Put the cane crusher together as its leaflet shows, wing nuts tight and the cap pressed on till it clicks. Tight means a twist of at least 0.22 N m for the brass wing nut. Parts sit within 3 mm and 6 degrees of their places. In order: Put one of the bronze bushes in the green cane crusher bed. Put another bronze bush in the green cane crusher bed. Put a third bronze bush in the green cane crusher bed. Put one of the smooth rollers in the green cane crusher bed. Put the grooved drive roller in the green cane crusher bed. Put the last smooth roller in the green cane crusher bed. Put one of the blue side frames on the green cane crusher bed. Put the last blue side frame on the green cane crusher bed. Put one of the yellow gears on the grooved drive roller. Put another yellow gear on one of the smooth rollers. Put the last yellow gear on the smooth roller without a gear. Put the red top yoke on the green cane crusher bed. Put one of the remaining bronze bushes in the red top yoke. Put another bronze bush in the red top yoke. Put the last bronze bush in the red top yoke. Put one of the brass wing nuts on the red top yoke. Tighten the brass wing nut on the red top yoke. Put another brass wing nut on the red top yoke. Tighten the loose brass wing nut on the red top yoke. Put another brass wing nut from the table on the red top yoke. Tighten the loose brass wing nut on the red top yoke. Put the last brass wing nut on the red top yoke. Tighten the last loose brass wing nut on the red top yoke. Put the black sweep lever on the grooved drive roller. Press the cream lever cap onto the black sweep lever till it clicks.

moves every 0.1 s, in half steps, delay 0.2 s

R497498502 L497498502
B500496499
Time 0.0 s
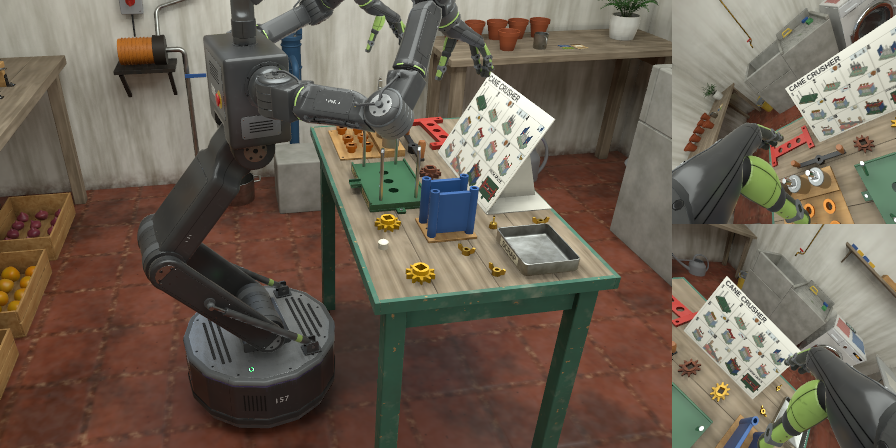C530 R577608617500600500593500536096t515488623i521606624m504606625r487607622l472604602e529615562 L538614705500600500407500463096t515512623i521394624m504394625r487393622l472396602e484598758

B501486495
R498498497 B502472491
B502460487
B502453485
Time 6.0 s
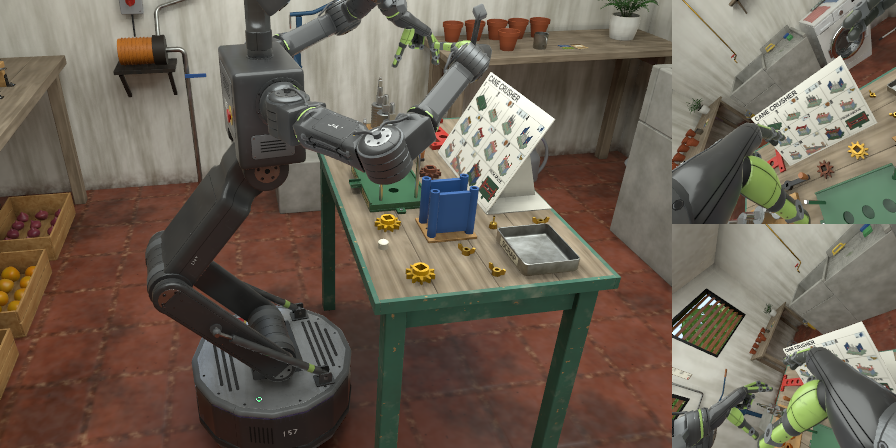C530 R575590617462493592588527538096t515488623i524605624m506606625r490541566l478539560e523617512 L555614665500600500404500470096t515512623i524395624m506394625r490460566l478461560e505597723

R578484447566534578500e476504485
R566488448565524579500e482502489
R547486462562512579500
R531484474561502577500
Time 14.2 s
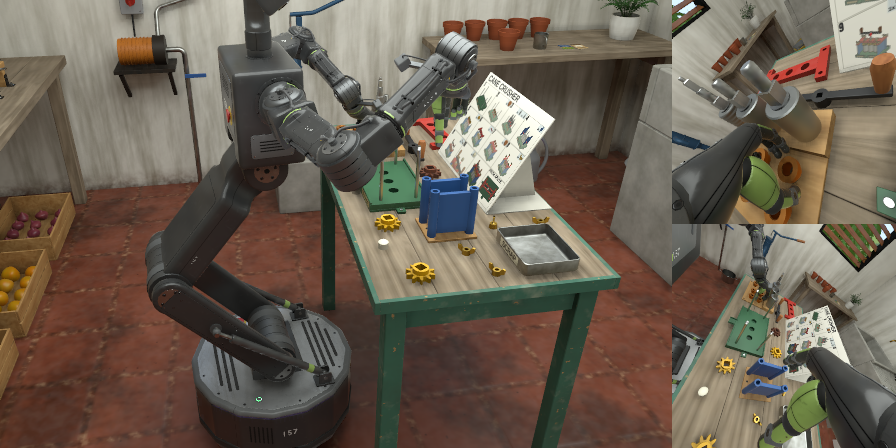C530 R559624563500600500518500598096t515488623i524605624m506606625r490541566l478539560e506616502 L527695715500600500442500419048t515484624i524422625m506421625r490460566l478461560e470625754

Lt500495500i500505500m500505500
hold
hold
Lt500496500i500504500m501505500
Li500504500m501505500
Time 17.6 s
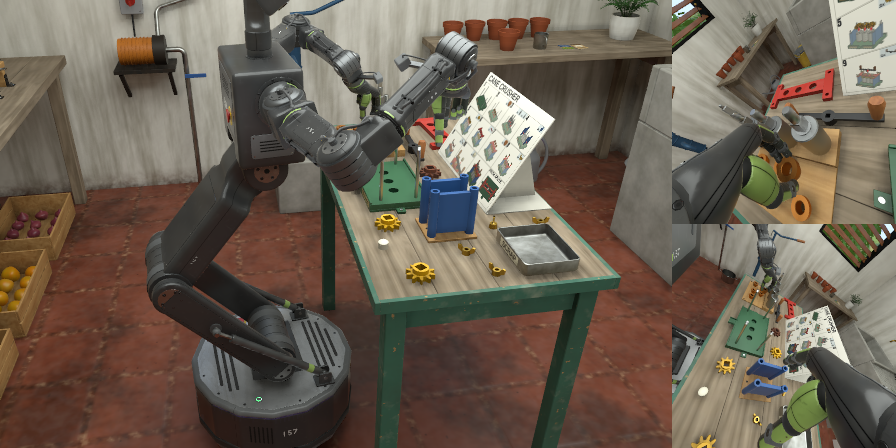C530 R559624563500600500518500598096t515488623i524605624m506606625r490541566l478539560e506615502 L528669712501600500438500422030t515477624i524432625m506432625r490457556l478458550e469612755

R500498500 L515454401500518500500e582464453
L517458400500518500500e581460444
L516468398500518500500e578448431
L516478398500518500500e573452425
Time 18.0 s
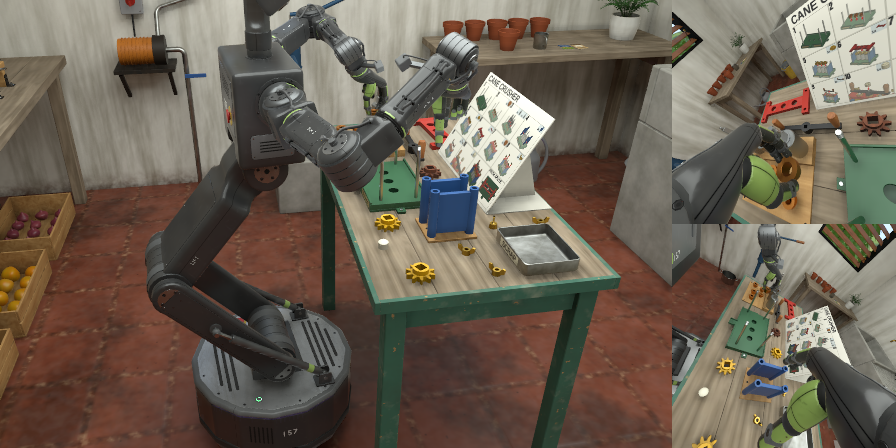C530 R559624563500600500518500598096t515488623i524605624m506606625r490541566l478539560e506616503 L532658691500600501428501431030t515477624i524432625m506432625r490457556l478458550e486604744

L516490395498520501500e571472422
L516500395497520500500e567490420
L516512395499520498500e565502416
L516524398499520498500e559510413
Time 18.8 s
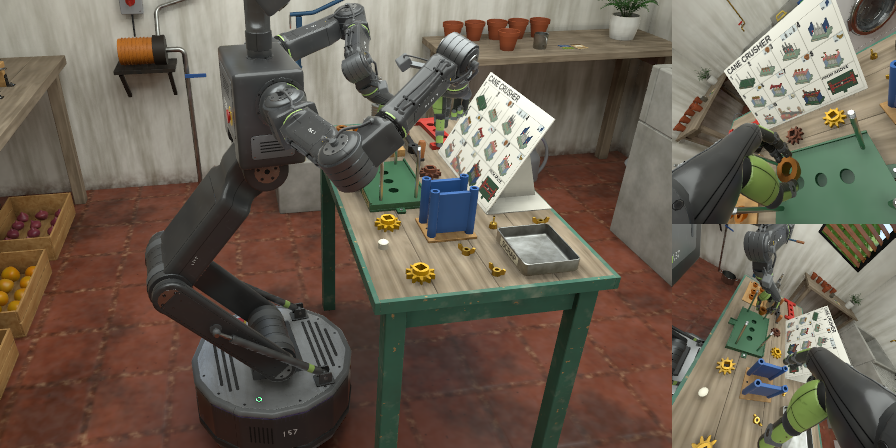C530 R559624563500600500518500598096t515488623i524605624m506606625r490541566l478539560e506616503 L540663645500600500411500454030t515477624i524432625m506432625r490457556l478458550e514601709

L504586462499516498500
L498588487499512498500
L497576500
L498552504
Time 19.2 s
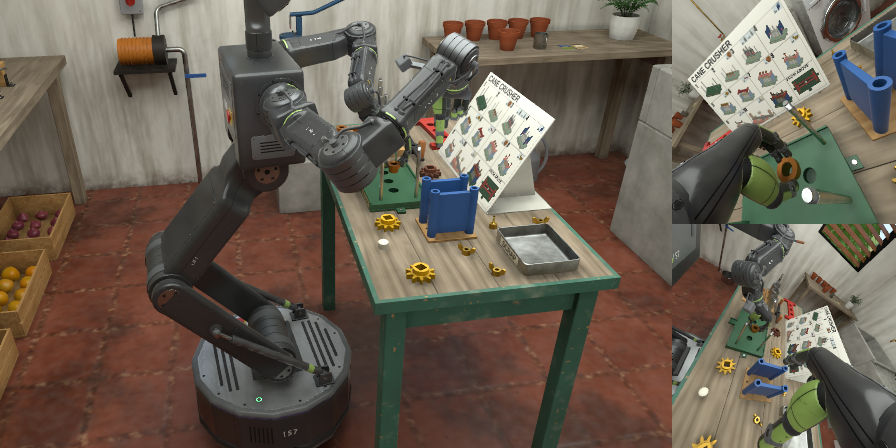C530 R559625563500600500518500598096t515488623i524605624m506606625r490541566l478539560e506616503 L542681635500600501406500465030t515477624i524432625m506432625r490457556l478458550e519612700

L497526502
hold
L498498501
hold
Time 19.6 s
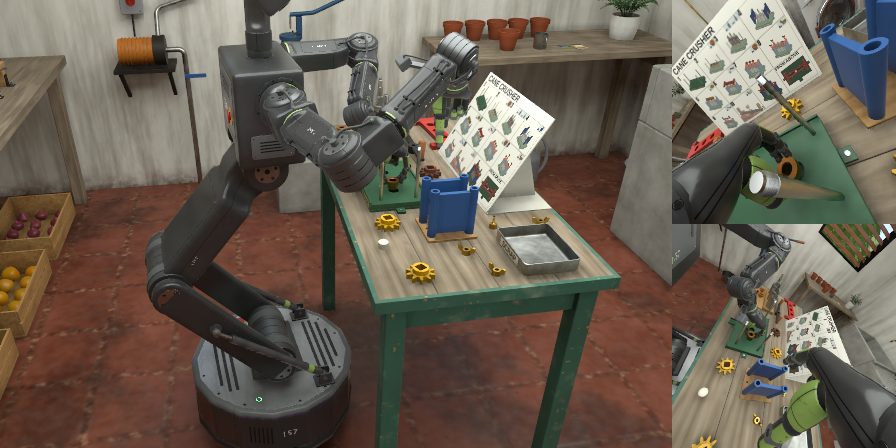C530 R559624563500600500518500598096t515488623i524605624m506606625r490541566l478539560e506616503 L542689636500600500406500466030t515477624i524432625m506432625r490457556l478458550e519617700

hold
hold
L497496502
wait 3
L501500502
L504504499497500500500
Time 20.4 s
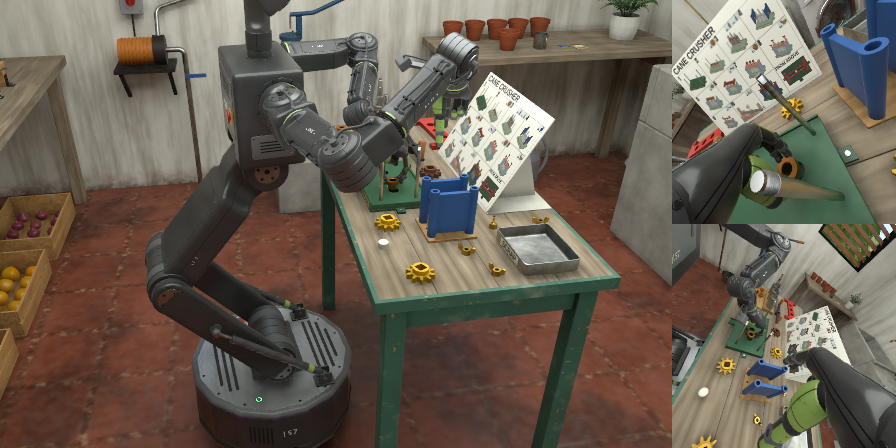C530 R559624563500600500518500598096t515488623i524605624m506606625r490541566l478539560e506616503 L542689636500600500406500466030t515477624i524432625m506432625r490457556l478458550e519617700

L503510498
L500514500
hold
L496502501
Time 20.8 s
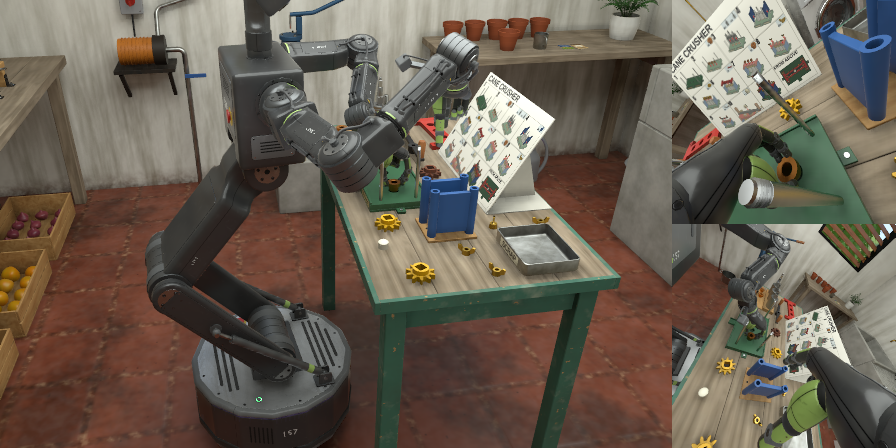C530 R559624563500600500518500598096t515488623i524605624m506606625r490541566l478539560e506616503 L543691635500600499406500466030t515477624i524432625m506432625r490457556l478458550e519619700

hold
hold
L498508501
L498516501t500487497i499506498m500506498
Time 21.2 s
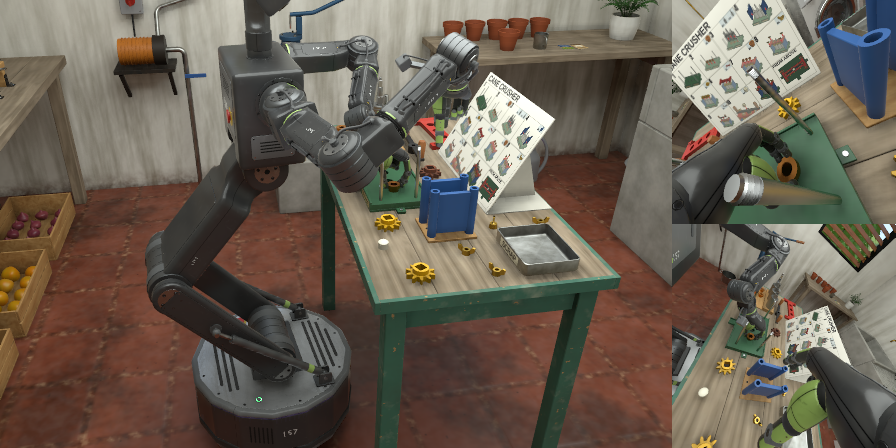C530 R559624563500600500518500598096t515488623i524605624m506606625r490541566l478539560e506616503 L543692635500600499406500466030t515477624i524432625m506432625r490457556l478458550e519619700

L497512502t500496499i500502499m500502499
Lt500501500i500499500m500499500
Lt500503500i500497500m500497500
L498500501t500505500i500495500m500495500
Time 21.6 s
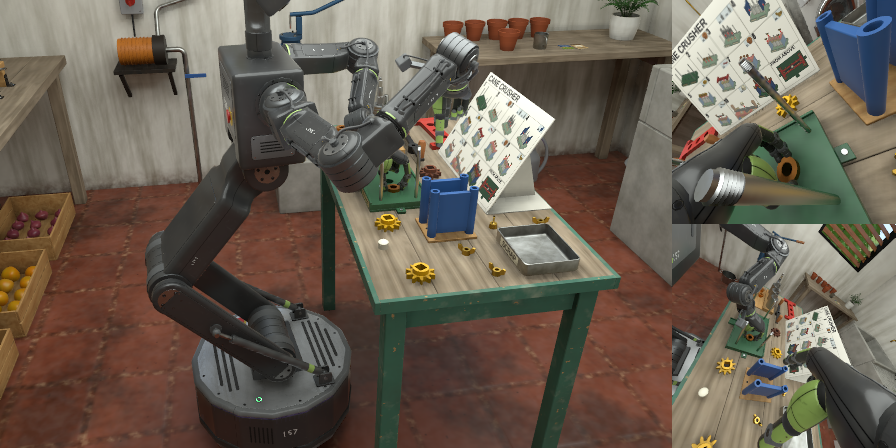C530 R559624563500600500518500598096t515488623i524605624m506606625r490541566l478539560e506616503 L543694635500600499406500466031t515478624i524432625m506431625r490457556l478458550e519621699

Lt500508500i500490500m500490500r500502504l500502504
Li500490500m500490500l500501503
Lt500506500i500491500m501491500r500502507l501502506
Lt500500499i500494500r500501505l501501502
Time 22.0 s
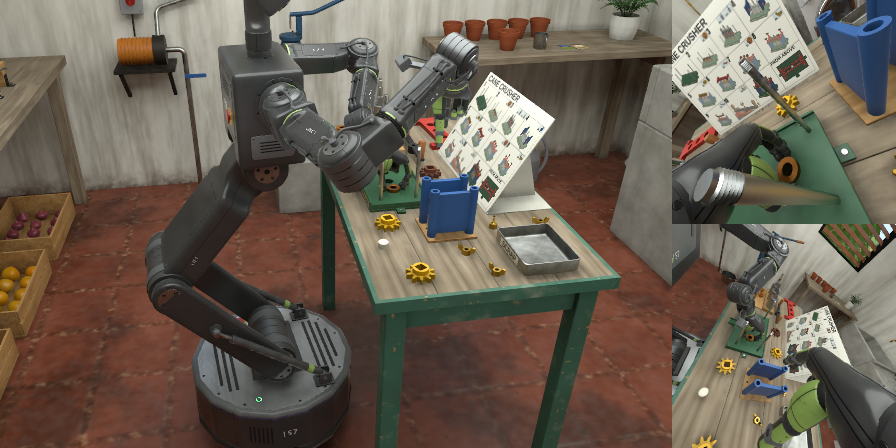C530 R559624563500600500518500598096t515488623i524605624m506606625r490541566l478539560e506616503 L543694635500600499406500466046t515485625i524424625m506423625r490459558l478459553e519621700

Lt500498500r500500503l501502503
Li500499500r500500502l501501503
Lm500499501r500500502l500500504
Lt500499500i500501500m500500501r500500502l500500502
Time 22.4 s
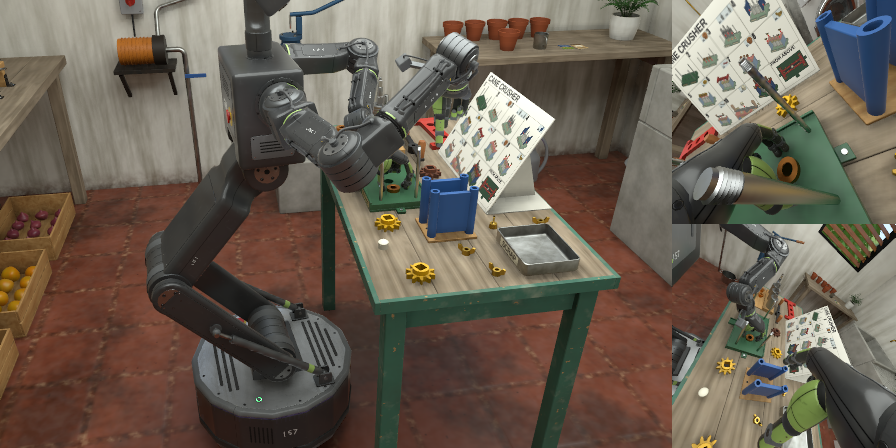C530 R559624563500600500518500598096t515488623i524605624m506606625r490541566l478539560e506616503 L543694635500600499406500466051t515485624i524419625m507419625r490459563l479461557e519621699

L498496501t500495499i500502500m500501500
L498478501t501488499i500506500m500505500r500500499l500499498
L497454502500502500500t501489499m500505499r500500497l501499497
L496424508500506500500t500505500i500501500m500501500r500500501l500500501e493450518
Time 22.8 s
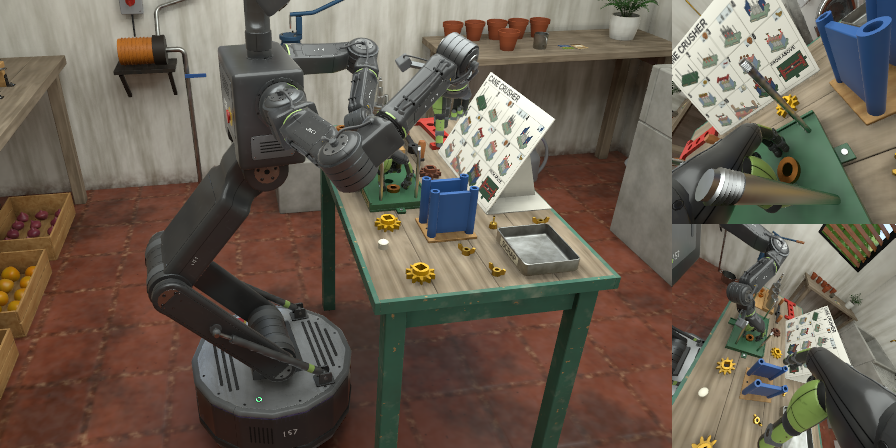C530 R559625563500600500518500598096t515488623i524605624m506606625r490541566l478539560e506616503 L543693635500600499406500466044t515480624i524421625m507421625r490460565l478461559e519620700

L493406518500512500500t499509501l500500502e486436531
L486406538500516500500r500500502l500500502e473436558
L479412558500518500500r500500501
L474416569500518500500
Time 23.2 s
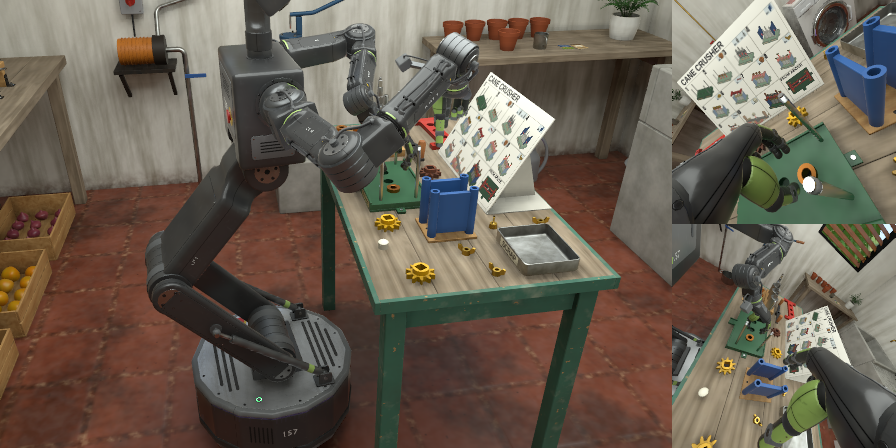C530 R559625563500600500518500598096t515488623i524605624m506606625r490541566l478539560e506616503 L541675639501600499404500473046t515483624i524422625m507422625r490460565l478461559e516608708

L473420570501518502500
L473420570500520503500
L474422572498520501500e417466585
L472430576500520500500
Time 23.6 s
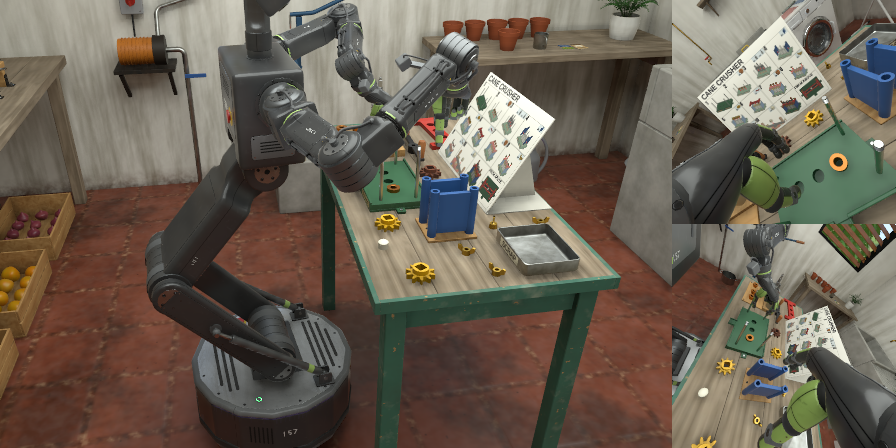C530 R559624563500600500518500598096t515488623i524605624m506606625r490541566l478539560e506616503 L536657655500600499401500488048t515485625i524422625m507422625r490460566l479460559e502599728

L468438584500522500500
L467458592500522500500
L465476599500524500500
L465500599500524500500
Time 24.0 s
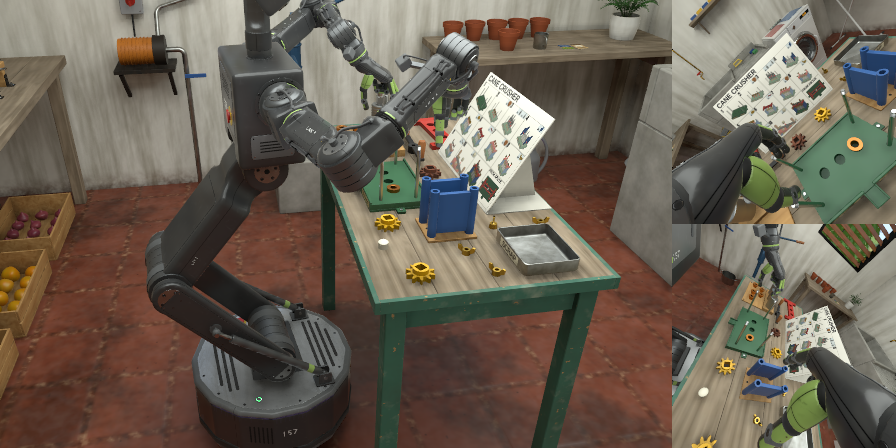C530 R559624563500600500518500598096t515488623i524605624m506606625r490541566l478539560e506616503 L529644673501600499400501504048t515485625i524422625m507422625r490460566l479460559e479598747

L465518599500522500500
L465536594501520502500
L466548588500520500500
L470562583500520500500
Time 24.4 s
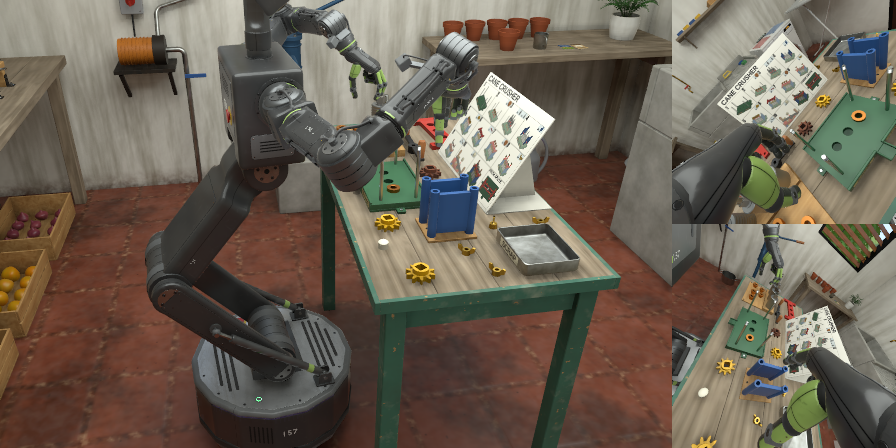C530 R559624563500600500518500598096t515488623i524605624m506606625r490541566l478539560e506616503 L522648694500600500402500520048t515485625i524422625m507422625r490460566l479460559e450610758

L474570575500520500500
L479576558500514500500
L485580544502508499500
L491582524
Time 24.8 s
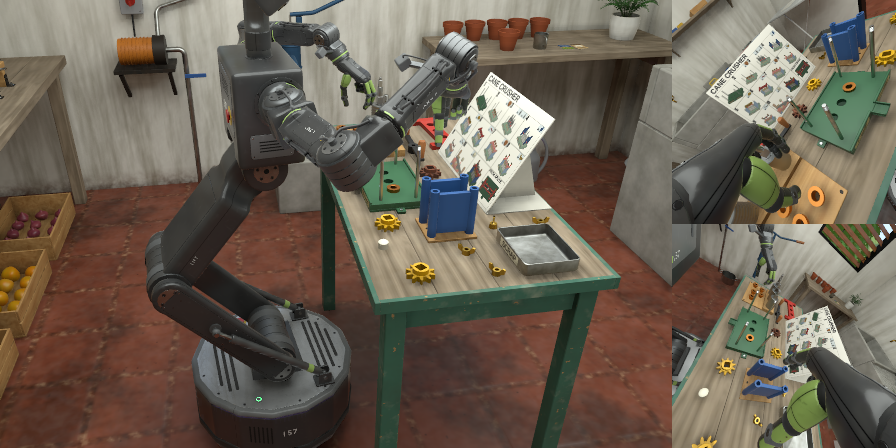C530 R558624563500600500518500598096t515488623i524605624m506606625r490541566l478539560e506616503 L516663709500600499406500533048t515485625i524422625m507422625r490460566l479460559e429619758

L495582514
L496570505500500500500
L496550501
L498524501
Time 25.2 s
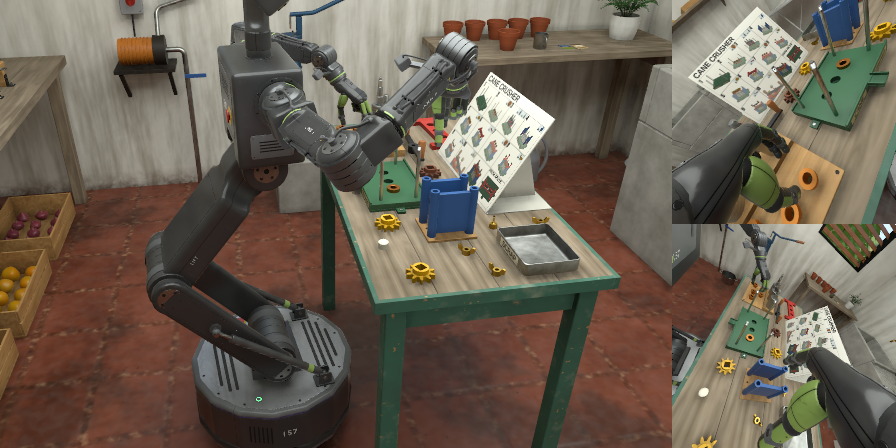C530 R558624563500600500518500598096t515488623i524605624m506606625r490541566l478539560e506616503 L514680713500600500406500535048t515485625i524422625m507422625r490460566l479460559e426621758

L500508500
hold
hold
hold
